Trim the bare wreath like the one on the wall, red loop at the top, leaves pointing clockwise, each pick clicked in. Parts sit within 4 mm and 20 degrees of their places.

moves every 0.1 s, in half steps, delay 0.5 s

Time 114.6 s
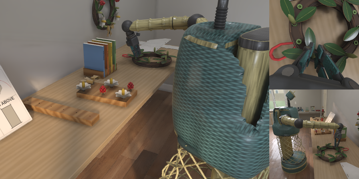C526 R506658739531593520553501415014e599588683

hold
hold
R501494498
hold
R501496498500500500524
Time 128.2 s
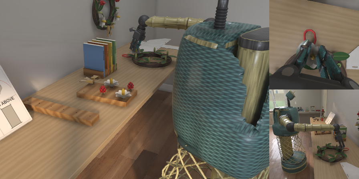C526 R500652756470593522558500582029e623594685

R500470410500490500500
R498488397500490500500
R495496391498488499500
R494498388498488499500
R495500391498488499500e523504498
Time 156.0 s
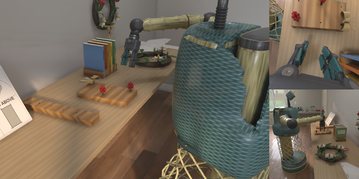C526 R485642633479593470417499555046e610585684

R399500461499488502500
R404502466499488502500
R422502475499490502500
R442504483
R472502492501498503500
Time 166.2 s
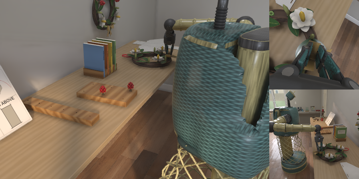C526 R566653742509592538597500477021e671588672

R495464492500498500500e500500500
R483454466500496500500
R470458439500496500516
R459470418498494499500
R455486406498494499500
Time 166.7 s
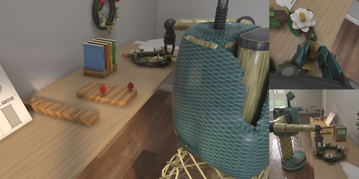C526 R566651742508592538597501477038e672587672

R454496403498494499500
R457498403497494501500
R454500400497492501500e478498510
R453500402497492501500
R451502401498494499500
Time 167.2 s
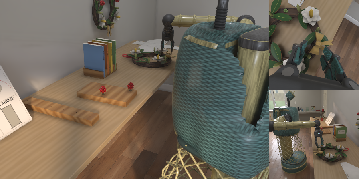C526 R558642726507592538598501481054e671585672

R451500401497494501500
R453498402497492501500
R454498403497492501500
R453500402498494499500e444486517
R453500402498494499500e437490517
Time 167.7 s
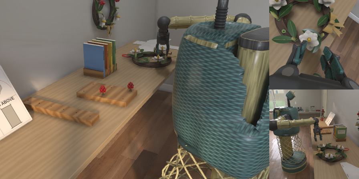C526 R546642699504593538599501487054e664583675

R452500404497492501500
R454500403497492501500
R454500403497494501500
R452500404498494499500
R452500404498492499500e408488508
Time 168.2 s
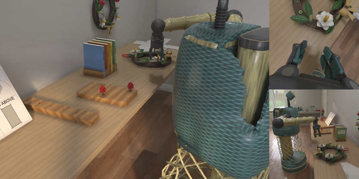C526 R534642675502593537600501493054e653580678

R454500403497492501500
R456500404497492501500
R453498405497494501500
R452500404497494501500e395486491
R453500402498492499500e391488486
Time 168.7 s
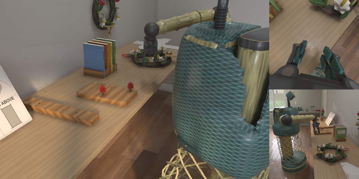C526 R520642646499593536600501501054e627574682

R454500403498492499500e391488482
R453500405497492501500e394492477
R453502405497494501500e393492471
R456504409497494501500e396494466
R464508426497494501500e418498470
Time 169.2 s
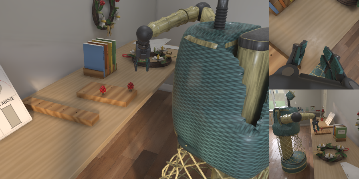C526 R508642620497594534600501507054e598569680

R476510447e443504478
R490508475
R497502493
R500500500
R500500500500498500500
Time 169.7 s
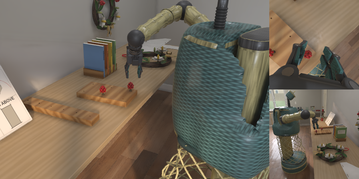C526 R496643595495594533599501513054e570567672

hold
hold
hold
hold
R501520503500500500496
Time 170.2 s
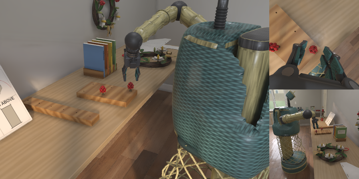C526 R495644592494595532599501514054e566568670

R501542506
R502554504
R502550501
R498536499500500500500
R498520499
R500508500
R501502498
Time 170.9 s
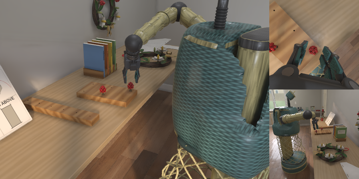C526 R495649593494595532599501515050e566570671

R501500498500500500460e498508499
R498500499500500500460
R500500500500500500460
R500498500500500500490
R500496500500500500490
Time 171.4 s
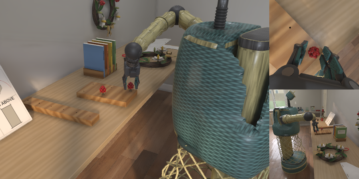C526 R495657593495595532599501515050e564574671

R500486500500500500490
R500470500
R500450500
R501436506500498500500
R505432534500490500500e553470514
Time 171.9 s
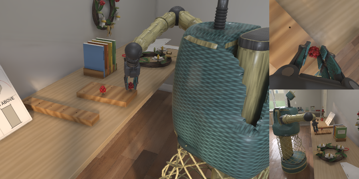C526 R495657593495595532599501515033e565575671

R509438565500484500500
R512458590500478500500
R513480600501474498500
R514492603501472498500e613518530
R514498606500472500500e613528526
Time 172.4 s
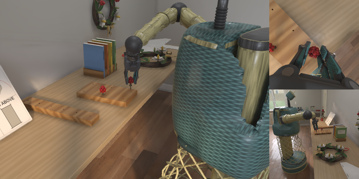C526 R495645594494595532599501516033e571567672

R514500606500472500500e609528521
R514500606502472501500
R515500604502472501500
R514500606500472500500
R514500606500472500500
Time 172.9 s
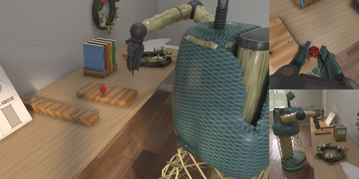C526 R498638620488595529592500538033e601570680

R513500605502472501500e577524498
R514498603502472501500e566526496
R514498603500472500500e561524496
R513500605500472500500e553520495
R513500605502472501500e544518494
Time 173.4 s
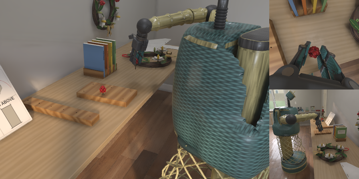C526 R502638649480595525579501561033e627575682

R511498603502472501500
R511498603500472500500
R513498605500472500500
R514500606502472501500
R513500605502474501500
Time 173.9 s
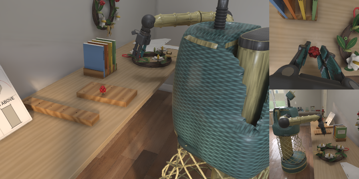C526 R506638678474595519560501580033e642581681

R511498599502474501500e496512502
R509500581502478501500e493514503
R506502558503484499500
R504500528503492499500
R500498507
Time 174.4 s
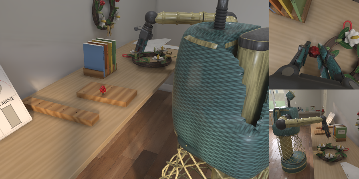C526 R510638708470595511537501593033e647584680

hold
hold
R498516496
R497530493
R499536494
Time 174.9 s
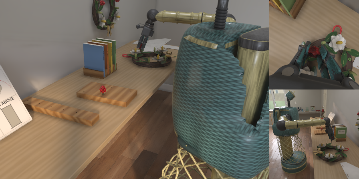C526 R512638724468595507523501597033e645586681

R499534497
R499532497
R499530497
R498530499502500501500
R500532500
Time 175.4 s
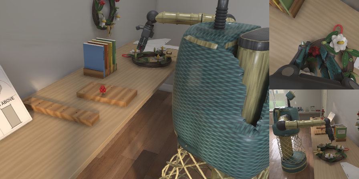C526 R512643723468595507523500597033e645587681

R501532498
R499528497
R498522499
R498516499
R498516499
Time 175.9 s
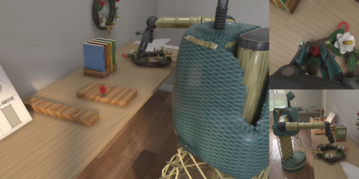C526 R512652723468594508523500597033e645590681

R498514499
R498506499
R498496499
R498494499
hold
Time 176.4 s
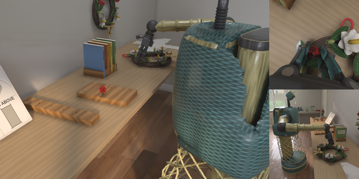C526 R512656723467594508523500597033e645591681

hold
R499496497500500500516
R501498498
hold
R500498500
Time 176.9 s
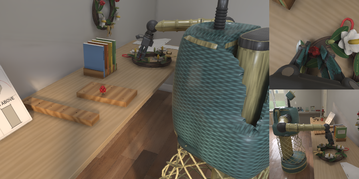C526 R512656723468594508523500597033e645591681

R498482499e503502499
R497462493
R493446470
R484442443500500500504
R475458419
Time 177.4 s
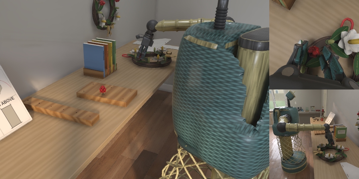C526 R512656723468594508523500597050e645591681

R468480404
R466494399e486498503
R466498399
R468500397
R466500396500498500500
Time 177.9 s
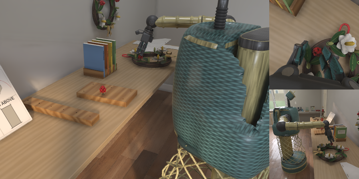C526 R510645715467594508523500597054e646587681

R463500397
R462500398499500502500
R462500398499500502500e452494505
R464500400e447494505
R464500400e443492504
